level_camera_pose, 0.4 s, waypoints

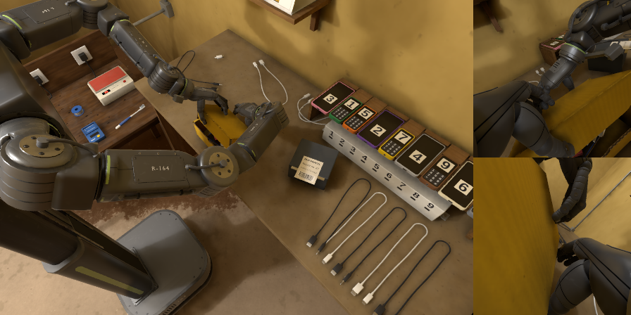R -46 775 637, -20 96 17, -55 -26 79, 81, tips 13 -7 103, 18 87 105, 3 90 105, -11 90 102, -23 88 86. L -132 701 612, 20 93 -32, -88 3 -47, 63, tips 14 -1 104, 17 -76 106, 3 -78 105, -11 -75 102, -23 -76 91. Base. Camera 1668, -7 84 54, 100 9 0
R488694409480596517445474579081t500500500i500500500m500500500r500500500l500500500 L467675403520593468412503453063t500500500i500500500m500500500r500500500l500500500 B500500500

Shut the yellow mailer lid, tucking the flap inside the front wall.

R488694409480596517445474579080t503499500i500494501r500501500 L468676404520593468412503453040t499489500i500506500m500506500r500504500l500502500
